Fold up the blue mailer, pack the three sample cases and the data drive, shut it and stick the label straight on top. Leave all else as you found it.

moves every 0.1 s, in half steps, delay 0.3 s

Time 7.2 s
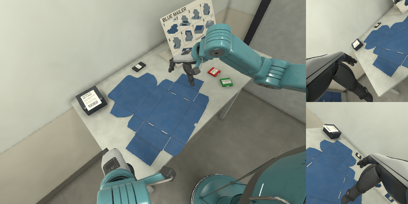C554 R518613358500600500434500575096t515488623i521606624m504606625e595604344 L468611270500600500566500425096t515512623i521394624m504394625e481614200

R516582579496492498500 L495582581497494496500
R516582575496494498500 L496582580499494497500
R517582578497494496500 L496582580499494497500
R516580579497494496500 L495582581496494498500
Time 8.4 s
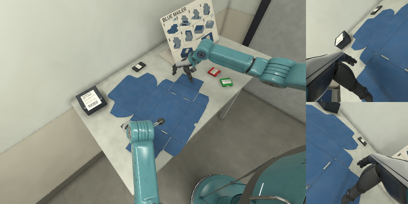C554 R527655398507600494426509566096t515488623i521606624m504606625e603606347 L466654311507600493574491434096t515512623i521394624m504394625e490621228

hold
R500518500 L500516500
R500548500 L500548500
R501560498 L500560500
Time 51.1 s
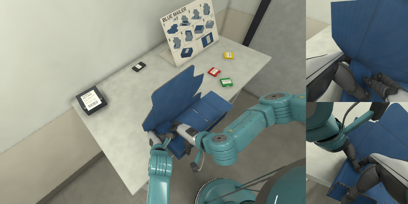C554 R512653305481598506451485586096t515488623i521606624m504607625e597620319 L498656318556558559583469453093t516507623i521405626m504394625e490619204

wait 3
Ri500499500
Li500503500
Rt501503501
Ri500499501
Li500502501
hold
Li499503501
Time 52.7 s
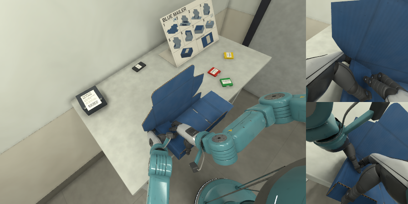C554 R512653305481598506451485586096t515488623i521606624m504607625e597620319 L498656318556558559583469453093t516507623i520404626m504394625e490619204

Ri500499500 Li500503500
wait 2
Rt501504501i500496501 Li501502501
Ri500494502
Ri500493503
Ri499492503
Ri500494502
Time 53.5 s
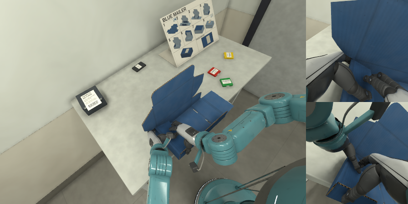C554 R512653305481598506451485586096t516490623i521604624m504607625e597620319 L498656318556558559583469453093t516507623i521405626m504394625e490619204

Rt501503500i500495501 Lt500503501i499503500
Ri500498500 Lt500505500
Ri500501499 Lt500504500
Ri500504498
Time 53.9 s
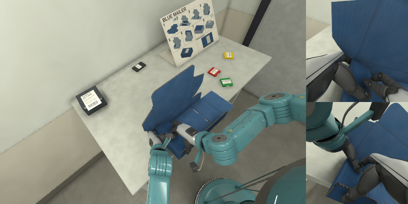C554 R512653306481598506451485586096t515490623i521599626m504607625e597620319 L498656318555558559583469453093t515507623i522405627m504394625e490619204

Ri501506498 Lt500501500
Ri501507497
Ri501508497
Ri501509497 Li499502501
Ri501509497
Ri501509497
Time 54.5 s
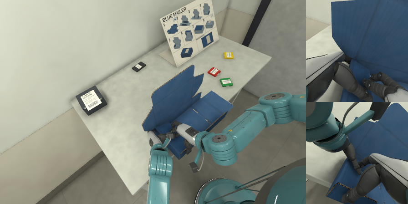C554 R512653305481598506451485586096t516491623i521599626m504607625e597620319 L498656318555558559583469453096t515512623i521406626m504394625e490619204

Ri501507497
hold
hold
Li500502500
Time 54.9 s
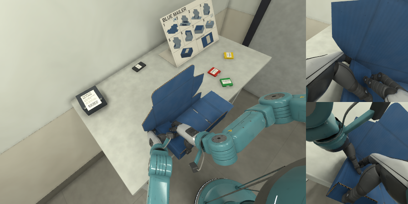C554 R512653305481598506451485586096t516491623i521607624m504607625e597620319 L498656318555558559583469453096t515512623i520404627m504394625e490619204

Ri500503499
hold
Ri500502499 Li500501500
Ri501500500
Ri500497501
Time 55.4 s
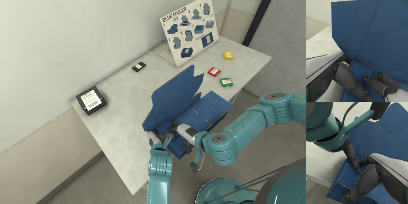C554 R512653305481598506451485586096t515490623i521608623m504607625e597620319 L498656318556558559583469453096t515512623i520405626m504394625e490619204

hold
hold
Ri500498501 Li500502501
Ri500497501
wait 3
Ri500497501 Li500502500
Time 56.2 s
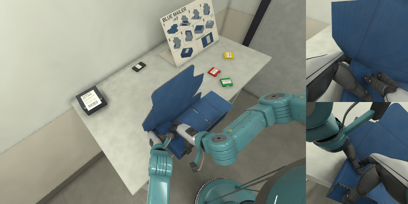C554 R512653306481598506451485586096t515490622i521607624m504607625e597620319 L498656318556558559583469453096t515512623i521404626m504394625e490619204

Li500503500
Li500501500
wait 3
Rt502503501i499496501
Ri499495501
Ri500495501
Ri500495502
Ri500493502
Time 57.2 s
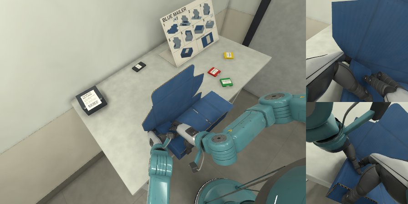C554 R512653306481598506451485586096t515489622i521605624m504607625e597620319 L498656318556558559583469453096t515512623i521404626m504394625e490619204

hold
Ri500493501 Lt500496501i500504501m500501500
L496498500498504492500t500490501i500499500m500507500
Ri501495501 L488492501492512477500t500485501i500497499m500512500
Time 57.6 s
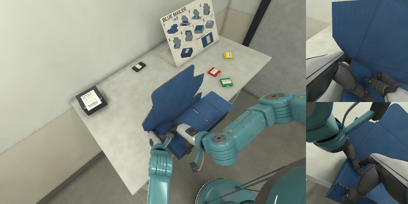C554 R512653306481598506451485586096t516489622i520601625m504607625e597619319 L498656318556558559583469453096t515512623i521404626m504394625e490619204

Rt501503500i501493502 L482488499489518469500t500487500i500496499m500513500
L478486499489520467500t500493500m500512500
L478488499491524470500t500495500m500499500
Ri499496501 L478490499497528476500t501491501i500506501m500502500
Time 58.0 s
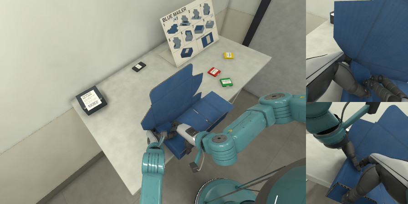C554 R512653305480598506451485586096t517490623i521598626m504607625e597620319 L497655318565554554576459450083t515500624i521402626m504402625e488616206

Rt500502501 L479492498502530479500t502480500i500514502m500506500
Ri499499500 L480494496504532480500t502469496i499523501m500513500
Rt499502501 L480498496506534485500t502471494i499520499m500513499
Ri500501500 L483500498509534491500t501479494i500517497m500515498
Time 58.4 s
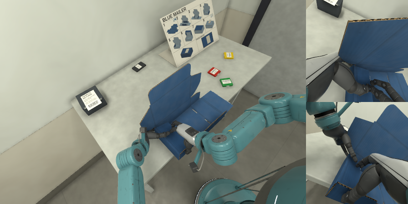C554 R512653305480598506451485586096t517490622i521596627m504607625e596619319 L493653317583541537555443440073t515492625i521404626m504404625e484610212

Rt499503500i500501499 L484502496511534497500t497525501i501495498m500504500
Ri500501499 L484502496512534499500t495533501i501491498
Ri500501499 L491504495514528503500t494536500i501488499
Rt499502500i500501500 L499506497519518510500t497515499i500495499
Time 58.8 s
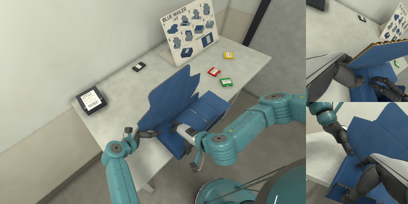C554 R512653305481598506451485586096t517490623i521596627m504607625e596619318 L489651316594531518533442425035t519468622i521422626m504414625e487609225

L502510496518508512500t500498500i500500501
Ri500499501 L505512498516498509500t501491501
R497502501491502500500i500498501 L507510499513488505500t501492501i500502501
R496506500475504500500i500497501 L512506499509480500500
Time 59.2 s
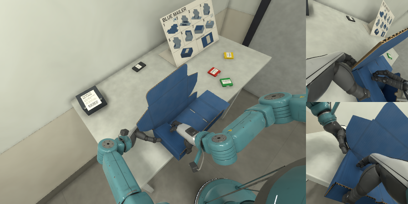C554 R512653306481598506451485586096t515491622i521598626m504607625e596620319 L488652314594533505521454414075t514502623i521411624m504413625e490604238

R495510497465504502500t501501500i500498500 L513502498506482497500t501496501i500502500m500501500
R495510497461502501500i501499500e514506508 L509502500502490496500t501492501i500504500m500502500
R494512499461500501500t503501501e515504510 Lt501492500
R493512501460500503500 L505504503500498500500
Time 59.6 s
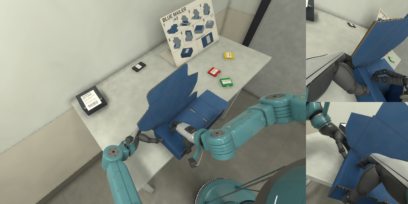C554 R512654305481598495453495588096t513491622i520597627m504607625e597620319 L489654314592535517531462413067t515496624i521413626m504414625e489611227

R494514499459498505500t504502501 Li500502500m500503500
R497516496459496505500 Lt501492500i500503500m500504500
R494514494468490505500 Lt500493500i500502500
R488512489478480506500i501498500 Lt500495500m500503500
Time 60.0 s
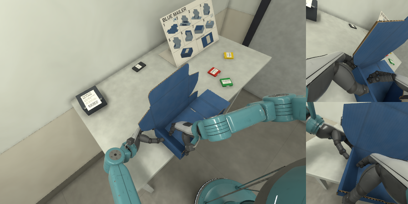C554 R511656304478592468453519586096t514489622i521598626m504607625e601622320 L490654314592534520532462413064t515494624i521416626m504414625e489613224

R489508487490474506500 Lt500496500i500501500
R488504484495470504500i503496501 Li499500500
R488502484496474503500i506493502 Lt501497501
Ri507492503 L509504505t502496501i500499500
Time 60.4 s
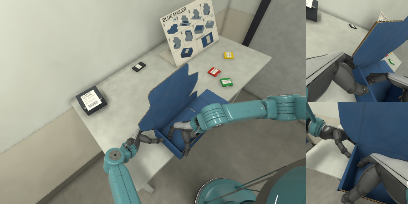C554 R510657302478583449444532576096t517490623i517600625m504607625e605623321 L489654314592534520533462413064t514494624i521416626m504414626e489613224

Rt498502500i508492503 L511504506m500501500
Ri509492502 Lt503493501i500501500m500501500
Rt497502500i510493502 Lt503490501i500502500m500502500
Lt503488501i500503500m500503500
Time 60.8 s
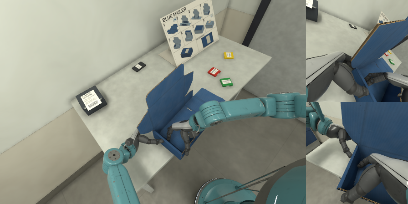C554 R510657302483583447437531571096t518491623i515600625m504607625e605622323 L489654314592534519532462413067t512498624i521415626m504415625e489613224

Rt497502500i510494502 Li500503500
Rt496502500i511493502
R491502486
Rt496502500
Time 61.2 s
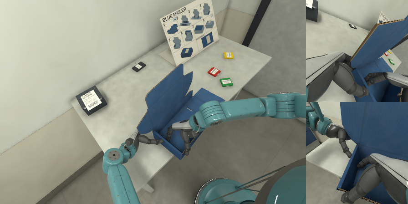C554 R510657302483583448437532571096t518491622i517599626m504607625e605622323 L489653314592534519532462413067t512498624i521416626m504415625e489613224

Rt496502500i510494501
Rt496502500i510494501
R491498486 Lt503489501
R490496485498492504500i507494501 Li500501500m500502500
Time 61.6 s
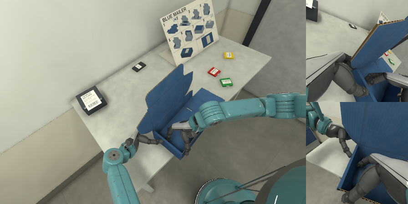C554 R509657302483583447437532571096t516491622i520599626m504607625e605622323 L489653314592534519532462413067t512498624i521417626m504415625e489613224

Ri505493501
R492498489
R494498490t501501501i504493502
Rt502501501i503493502
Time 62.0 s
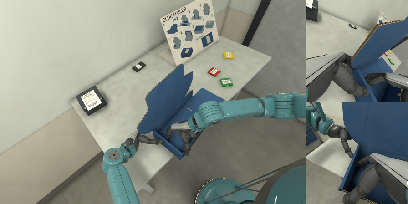C554 R509657301484583446436533569096t513491622i524597626m504607625e604622322 L489654314592534519532462413067t512498624i521417626m504416625e489613224

Rt503502501i503494501 Li500502500
Ri503496500
Rt503502500i502497500
Rt504502500i502498500
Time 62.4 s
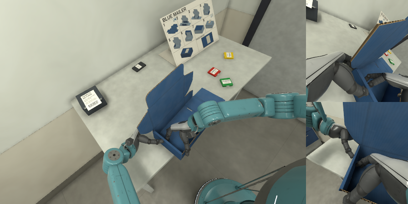C554 R509657301484583446436533569096t512490622i525596627m504607625e604622322 L489654314592534519532462413067t512498624i521417626m504416625e489613224

Ri501498501
Ri501498501
Ri500498501
Rt502501501i500498500
Ri501499500
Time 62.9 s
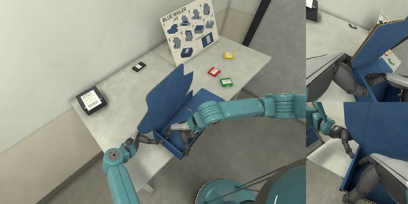C554 R508657300484583446435532569095t515491622i523597626m504607625e604622322 L489654314592534519532462413066t512498624i521417626m504416625e489613224

Ri501501500
Rt502502500i502501499
Ri502501499
Ri502502499
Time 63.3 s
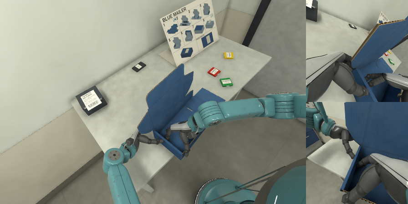C554 R508657300484583446435532569096t516490622i521596627m504607625e604622322 L489654314592534519532462413066t512497624i521417626m504416626e489613224

Ri503505498
Ri503507498
Rt502501500i503509497
Ri503510497
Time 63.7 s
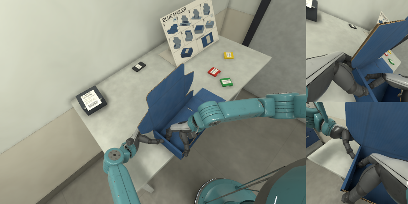C554 R508657300484583446435532569095t516491622i520596627m504607625e604622322 L489654314592534519532462413066t512497624i521417626m504415626e489613224

Ri503511496
Ri504511496
Ri504510496
Ri504510496
Ri504510496 Lt503489500
Rt500500501i504509496
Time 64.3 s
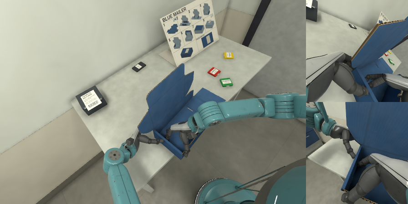C554 R508657300484582446435532568096t518492622i521602625m504607625e604622322 L489654314592534519532462413066t512497624i521417626m504415626e489613224

hold
Rt498497502i504508497
Rt497497501 Lt503492501i500501500
Lt503493501m500502500
Lt503494501i500499500
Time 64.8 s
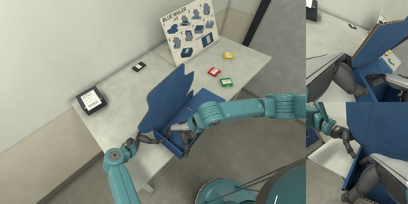C554 R508657300484582446435533568096t518491623i521606624m504607625e604622322 L489654314592534519532462413066t512496624i521416626m504415626e489613224

R496500498501500503500t498504501i504502499 L507504504500500500500
R496500495501502503500t499505502i504501500 L509504505500504500500t503492500i500501500
R497500494501504503500t499506502i504499500 L511504506498506499500t503490500i500503500m500503499
R498500492499504502500t499507502 L512504504497506501500
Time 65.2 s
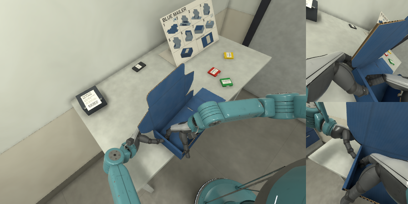C554 R508657300484582445435533568096t516484622i521611622m504607625e604622322 L489654314592534519532462413066t512496624i521416626m504415626e489613224

R499500490500504500500i504497501 L510504503499506502500
R499502490502504501500i504496502 L511504501500506500500
R499502490501504503500t501505501i504495502 L512504504498506499500t502493500i500501500
R499500490499504502500i503494502 L512504504498506499500t502495500m500502500
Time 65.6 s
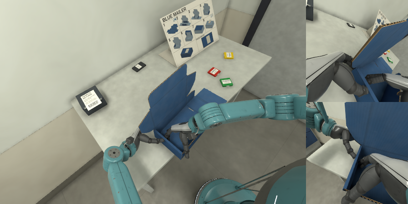C554 R508657299482582446438533571096t514487623i521611622m504607625e604623321 L490654314593534515528462412065t513495624i521416626m504414625e489612226

R499500490499502502500t502505502i503492503 Lt502496500
Ri503490503 Li500499500
Rt503506502i502488504 Lt502496501
Ri502487504
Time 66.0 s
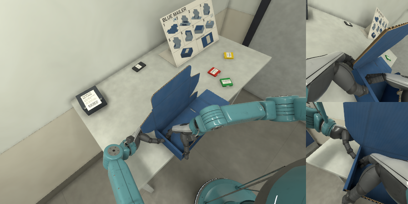C554 R509657299479582447442533574096t514489623i522610622m504607625e604623320 L491654314594534511524462411065t513495624i521416626m504415625e490611229

Ri502486504 Lt502497501m500501500
R495502493500498500500t502507502i502486504 Lt502496500
Rt502507502i502486504 Lt502494500i500501500m500502500
Ri502488503 Lt502492500i500502500m500503500
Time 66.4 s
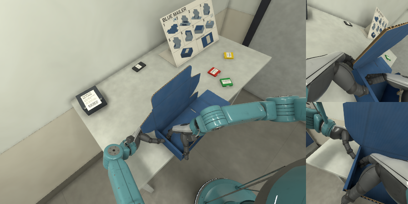C554 R509656299478582448442532575096t515488623i521606624m504607625e604624320 L491654314594534511524462411066t513496624i521415626m504415625e490611229

Rt502508502 L505502503499500502500t502493501m500502500
Lt502494501i500501500
Rt501509502 Lt502495501
R498502492t501508502
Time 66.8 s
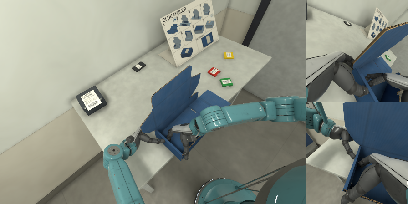C554 R509656299478583448443532575096t516488623i521600626m504607625e604624320 L491654314593534511524462411066t513496624i521416626m504415625e490611229

Rt501507502i503492502 Lt502494500
Rt501505501 Lt502493500
Rt500504500i503493501 Li500502500
Rt500503500 Li500501500
Ri503494501 Lt502494500
Ri503495501 Lt502495500i499500500
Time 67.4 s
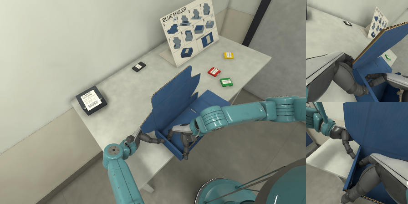C554 R509656299478583448442532575096t516490623i521599626m504607625e604624320 L491654314593534510524462411066t513496624i521416626m504415625e490611229

hold
Ri503494501 Lt502496501i500499500
Lm500501500
hold
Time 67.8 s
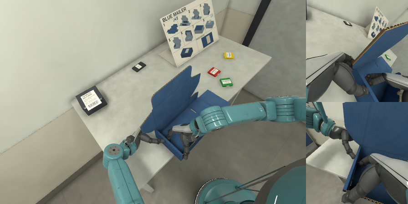C554 R509656299478583448443532575096t516491623i521599626m504607625e604624320 L491654314593534510524462411066t513496624i521416626m504415625e490611229

Ri503492502
Lt502494500i500501500m500502500
Lt502492500i500502500
Ri503493501 Lt502491500i500503500
Lt502493501i500502500
Lt502494501i500501500
Ri503491502
Lt502495500i500499500m500501500
Ri503490502
Ri503492502 Lt502494500i499500500
Li500501500
Lt502495501
Rt499502500 Li500499500
Ri503493501 Lt502496501
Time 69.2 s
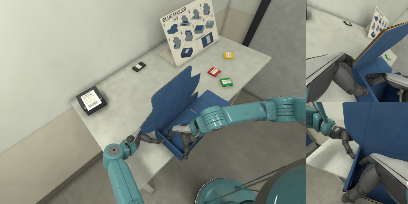C554 R509656299478583448443532575096t516491623i521598626m504607625e604624320 L491654314593534510524462411066t513496624i521416626m504415625e490611229

Ri503494501 Lt502495500i500499500
Lt502492500i500502500m500502500
Rt500501500i503495501 Lt502490500i500504500m500503500
Li500503500
Lt502493501i500501500m500502500
Lt502494501
Li500499500m500501500
Lt502495500
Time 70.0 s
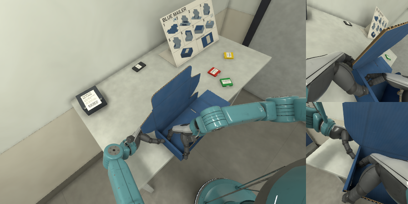C554 R509657299478583448443532575095t515492623i521598626m504607625e604624320 L491654314593534510524462411065t513496624i521417626m504415625e490611229

Lt502494500
Lt502493500i500501500m500502500
hold
Ri503496501 L505502503t502494501m500501500
Li500499500
Lt502495501
Rt501501500
Lt502493500i500501500m500502500
Lt502491500i500503500
Lt502490500m500503500
Lt502491500m500502500
Ri503497501 Lt502493500i500501500
Lt502494501i500500499
Lm500501500
